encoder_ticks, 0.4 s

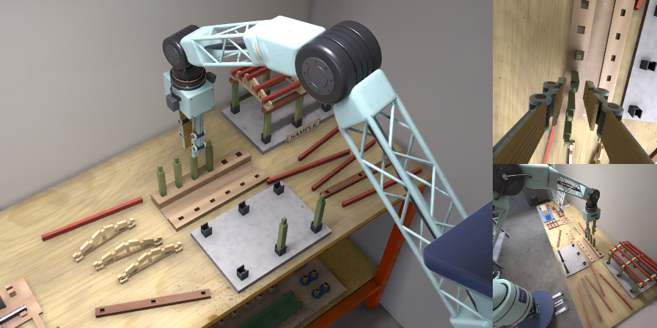R joints -9 45 76 0 59 -81, 931 140 158, 0 0 -100, -100 -1 0, 32. Torso joints 118. Base. Camera -61 730 1379, 52 -41 -75, -60 -80 3
1947,2555,2918,2045,2723,1124,32,118,0,0,2048

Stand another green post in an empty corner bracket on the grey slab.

1947,2571,2937,2045,2686,1124,32,118,0,0,2048
